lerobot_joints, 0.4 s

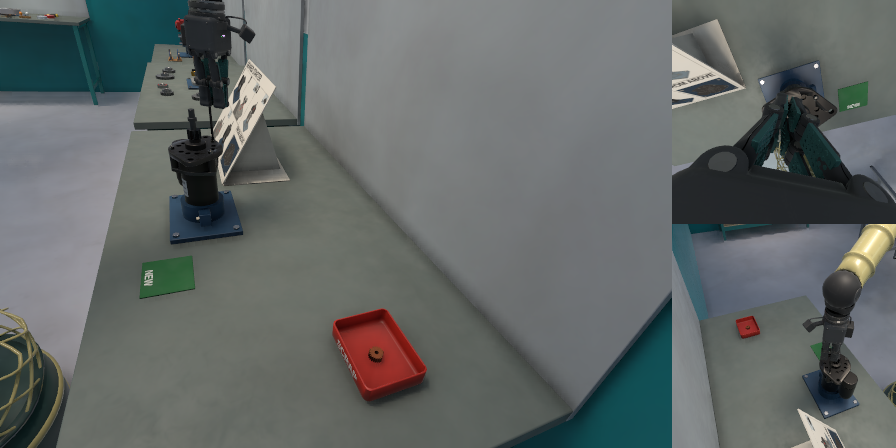R joints 149 14 20 89 -23 -67 62, 786 -186 270, -1 0 -100, -66 -75 1, 4. Torso joints 480. Base. Camera 608 -959 464, 47 70 -53, 86 -50 9
{"j1.pos": 149.1, "j2.pos": 13.7, "j3.pos": 19.7, "j4.pos": 89.5, "j5.pos": -23.3, "j6.pos": -66.6, "j7.pos": 62.3, "grip.pos": 4, "t1.pos": 479.6, "forward.pos": 0.0, "left.pos": 0.0, "turn_left.pos": 0.0}

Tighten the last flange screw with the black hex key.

{"j1.pos": 149.1, "j2.pos": 13.7, "j3.pos": 19.7, "j4.pos": 89.4, "j5.pos": -23.3, "j6.pos": -66.7, "j7.pos": 62.1, "grip.pos": 29, "t1.pos": 479.6, "forward.pos": -0.1, "left.pos": 0.0, "turn_left.pos": 0.0}
